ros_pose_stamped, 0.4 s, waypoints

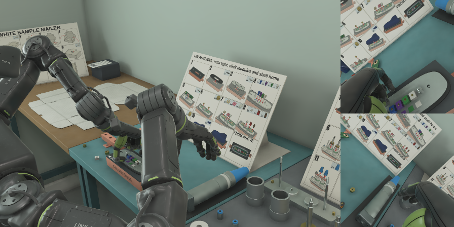R 410 -274 152, 0 1 -100, 98 18 1, 96, tips 15 -12 123, 21 106 124, 4 106 125, -13 107 122, -28 104 102. L 412 11 42, -2 -1 -100, -100 1 2, 30, tips 16 -16 107, 17 -78 108, 7 -43 72, -10 -40 64, -22 -39 57. Base. Camera -93 -928 641, 53 75 -40, 80 -59 -6
right_pose: {position: {x: 0.4096, y: -0.2745, z: 0.1524}, orientation: {x: -0.641, y: -0.767, z: -0.005, w: 0.001}}
right_gripper: {position: 0.0960}
right_thumb: {thumb_x: 0.0150, thumb_y: -0.0121, thumb_z: 0.1231}
right_index: {index_x: 0.0211, index_y: 0.1057, index_z: 0.1242}
right_middle: {middle_x: 0.0039, middle_y: 0.1063, middle_z: 0.1253}
right_ring: {ring_x: -0.0125, ring_y: 0.1067, ring_z: 0.1216}
right_little: {little_x: -0.0282, little_y: 0.1044, little_z: 0.1022}
left_pose: {position: {x: 0.4122, y: 0.0108, z: 0.0422}, orientation: {x: 0.705, y: -0.709, z: -0.003, w: 0.012}}
left_gripper: {position: 0.0299}
left_thumb: {thumb_x: 0.0157, thumb_y: -0.0159, thumb_z: 0.1073}
left_index: {index_x: 0.0165, index_y: -0.0781, index_z: 0.1077}
left_middle: {middle_x: 0.0067, middle_y: -0.0434, middle_z: 0.0720}
left_ring: {ring_x: -0.0100, ring_y: -0.0404, ring_z: 0.0642}
left_little: {little_x: -0.0217, little_y: -0.0394, little_z: 0.0566}
base: {forward: 0.0000, left: 0.0000, turn_left: 0.000}

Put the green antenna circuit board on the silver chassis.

right_pose: {position: {x: 0.4094, y: -0.2745, z: 0.1525}, orientation: {x: -0.641, y: -0.767, z: -0.004, w: 0.001}}
right_thumb: {thumb_x: 0.0149, thumb_y: -0.0120, thumb_z: 0.1231}
left_pose: {position: {x: 0.4242, y: 0.0183, z: 0.0633}, orientation: {x: 0.636, y: -0.772, z: -0.005, w: 0.011}}
left_gripper: {position: 0.0303}
left_thumb: {thumb_x: 0.0155, thumb_y: -0.0160, thumb_z: 0.1074}
left_index: {index_x: 0.0166, index_y: -0.0783, index_z: 0.1076}
left_middle: {middle_x: 0.0057, middle_y: -0.0434, middle_z: 0.0738}
left_ring: {ring_x: -0.0100, ring_y: -0.0401, ring_z: 0.0659}
left_little: {little_x: -0.0212, little_y: -0.0390, little_z: 0.0593}
base: {forward: 0.0001, left: 0.0000, turn_left: 0.000}
